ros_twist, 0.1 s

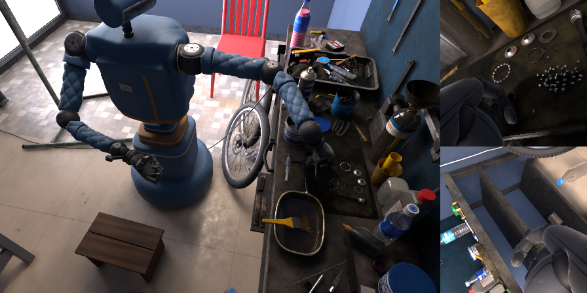R 500 210 23, 2 85 53, 46 46 -76, 20, tips 17 21 108, 26 72 109, 6 44 75, -13 40 67. L 362 804 6, 3 -14 -99, 39 -91 14, 11, tips 17 -27 107, 26 -66 108, 6 -44 74, -13 -40 66. Camera 1057 563 876, -63 -13 -76, -20 98 0

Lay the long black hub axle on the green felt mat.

right_twist: {linear: {x: 0.000, y: 0.000, z: 0.000}, angular: {x: 0.00, y: 0.00, z: 0.00}}
right_gripper: {position: 0.020}
right_thumb: {thumb_x: 0.000, thumb_y: 0.000, thumb_z: 0.000}
right_index: {index_x: 0.000, index_y: 0.000, index_z: 0.000}
right_middle: {middle_x: 0.000, middle_y: 0.000, middle_z: 0.000}
right_ring: {ring_x: 0.000, ring_y: 0.000, ring_z: 0.000}
left_twist: {linear: {x: -0.008, y: 0.005, z: 0.046}, angular: {x: 0.00, y: 0.00, z: 0.00}}
left_gripper: {position: 0.011}
left_thumb: {thumb_x: 0.000, thumb_y: 0.000, thumb_z: 0.000}
left_index: {index_x: 0.000, index_y: 0.000, index_z: 0.000}
left_middle: {middle_x: 0.000, middle_y: 0.000, middle_z: 0.000}
left_ring: {ring_x: 0.000, ring_y: 0.000, ring_z: 0.000}
